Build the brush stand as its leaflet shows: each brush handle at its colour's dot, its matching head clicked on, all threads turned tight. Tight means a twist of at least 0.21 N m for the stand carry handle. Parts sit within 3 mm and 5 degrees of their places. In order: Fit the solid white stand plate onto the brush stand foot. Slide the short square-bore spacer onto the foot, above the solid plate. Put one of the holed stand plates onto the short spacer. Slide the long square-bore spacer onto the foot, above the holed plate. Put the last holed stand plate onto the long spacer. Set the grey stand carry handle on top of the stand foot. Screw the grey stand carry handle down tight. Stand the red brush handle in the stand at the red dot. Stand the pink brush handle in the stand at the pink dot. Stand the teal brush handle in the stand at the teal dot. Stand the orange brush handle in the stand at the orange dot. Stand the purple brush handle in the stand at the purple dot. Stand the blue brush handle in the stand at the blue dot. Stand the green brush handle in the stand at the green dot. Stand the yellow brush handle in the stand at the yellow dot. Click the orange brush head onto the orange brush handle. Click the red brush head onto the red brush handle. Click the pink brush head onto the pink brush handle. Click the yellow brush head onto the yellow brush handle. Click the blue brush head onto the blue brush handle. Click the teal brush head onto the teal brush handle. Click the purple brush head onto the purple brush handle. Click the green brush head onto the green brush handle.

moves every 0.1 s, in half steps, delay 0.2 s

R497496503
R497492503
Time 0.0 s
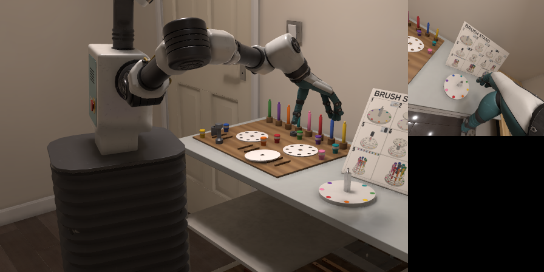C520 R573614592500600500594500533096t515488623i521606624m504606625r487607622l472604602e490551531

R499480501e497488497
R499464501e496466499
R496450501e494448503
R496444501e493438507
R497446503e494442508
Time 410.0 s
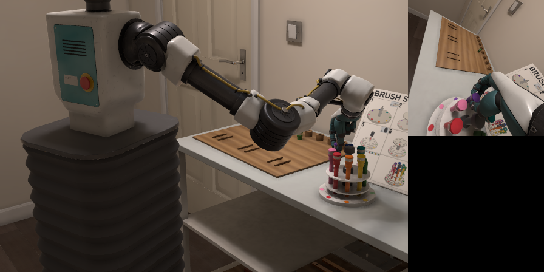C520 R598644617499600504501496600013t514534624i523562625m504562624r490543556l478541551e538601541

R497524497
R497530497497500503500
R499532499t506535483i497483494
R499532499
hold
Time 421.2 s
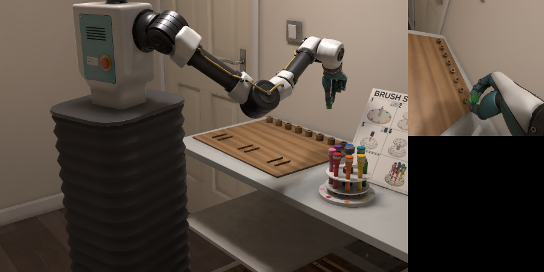C520 R611629684501600503543496590015t514530624i523560626m506561625r490542556l478542551e537608620

B500500425
B501500430
B501500435
B500500442
B500500452
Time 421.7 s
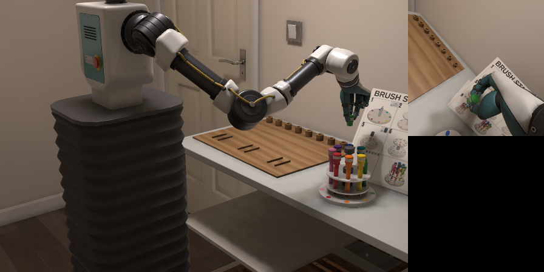C520 R613629635502600503566496575015t514530624i523560626m506561625r490542556l478542551e524608594

B500500462
B500500473
Rt502517495i499489496r500501499 B500500485
hold
hold
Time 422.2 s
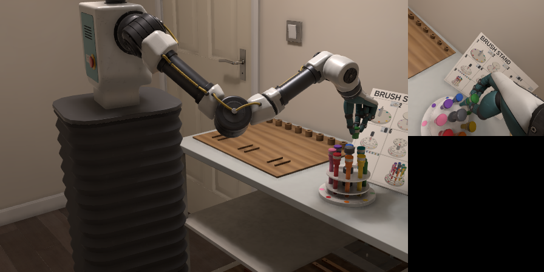C520 R609629612503600503575496566015t514530624i524560625m506561625r490542556l478542551e516608583

hold
hold
hold
R501500496500508500500
R506506492500516500500
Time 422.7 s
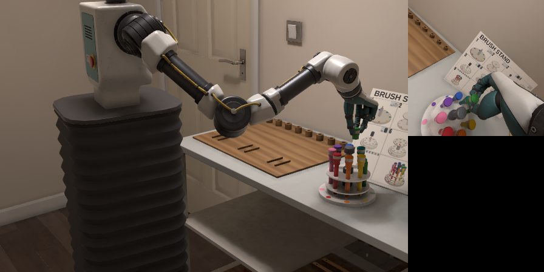C520 R609629612503600503575496566015t514530624i525560625m506560625r490543556l478542550e516608583

R509510486500524500500
R511512483503530500500
R513514482503532500500
R513514482500532500500
R511512483500530500500
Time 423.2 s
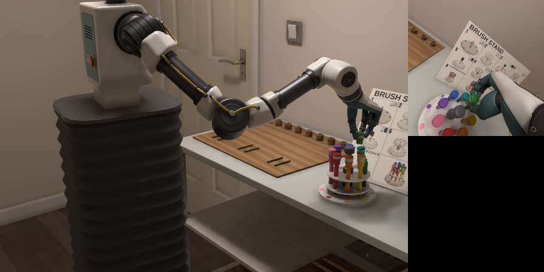C520 R612633608503600504588496547015t514530624i525560625m506560625r490543556l478542550e515610584

R509512486500528500500
R507512490500520500500
R504510493500512500500
R500504497500506500500
hold
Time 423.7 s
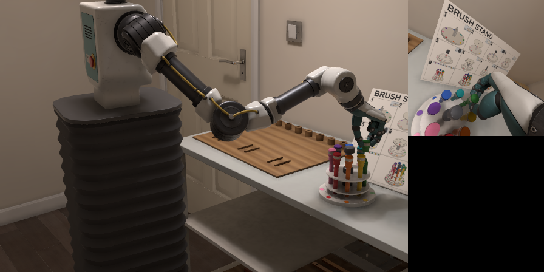C520 R615638604503600504596496526015t514530624i525560625m506560625r490543556l478542550e514612586

Ri497489496
hold
hold
hold
hold
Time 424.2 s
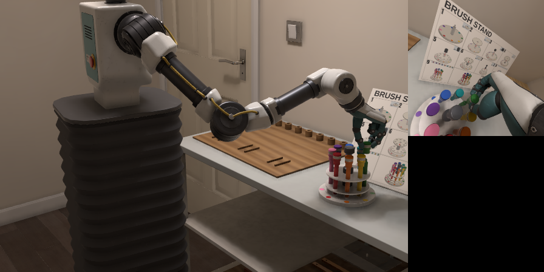C520 R615638604503600503597496525015t514530624i524560625m506560625r490543556l478542550e514612587

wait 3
R499500501
R499504501
R499506501
R497508500
R496508501
R497506503
R499506501
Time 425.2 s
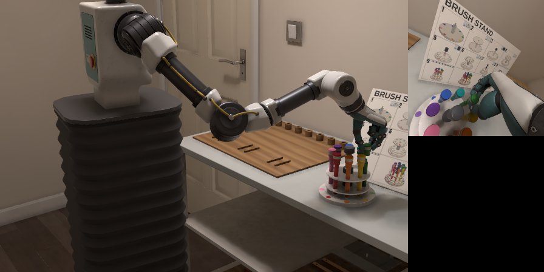C520 R615640604503600503597496525015t514530624i524560625m506560625r490543556l478542550e514613587

R497506500
R496506501
R496506501
R497508500
R497510500t503519494i498487495
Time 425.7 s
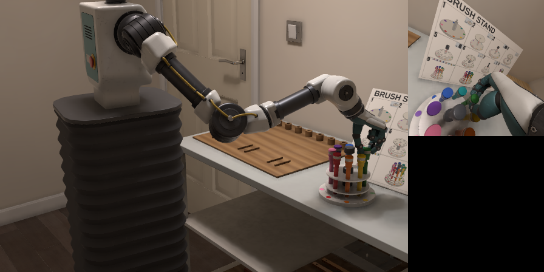C520 R615643604503600504597496525015t514530624i524560625m506560625r490543556l478542550e513613588

Rt503522493i498486494m500492497
R499496501500500500500t504526491i497484494m500490496
Ri497485494
hold
R496498501
